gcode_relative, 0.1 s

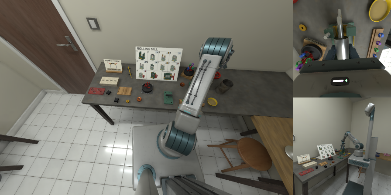R 542 -391 934, 0 -1 -100, -99 17 0, 42. Base. Camera -7 144 1565, 53 -4 -85, -8 -100 0

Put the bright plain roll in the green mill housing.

G91 G1 X-0.3 Y-0.1 Z-1.8 A0.0 B0.0 C0.0 S31.6
